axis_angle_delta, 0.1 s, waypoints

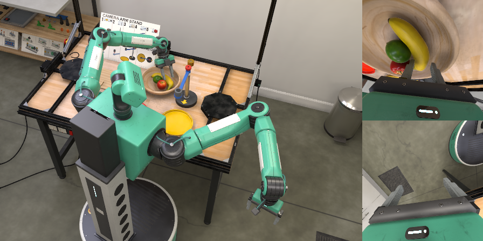R 80 -683 185, 0 0 -100, 0 100 0, 110. L 666 181 52, -21 -42 -88, 89 -46 0, 44. Base. Camera -740 -764 1584, 57 34 -75, 55 -84 4

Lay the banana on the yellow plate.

right position: 0.0 0.0 0.0; rotation: -0.65 -0.72 -0.24 0.1
left position: -0.4 -0.8 -1.5; rotation: -0.88 -0.29 0.38 0.5; gripper: 4.4
base: 0.0 0.0 0.0
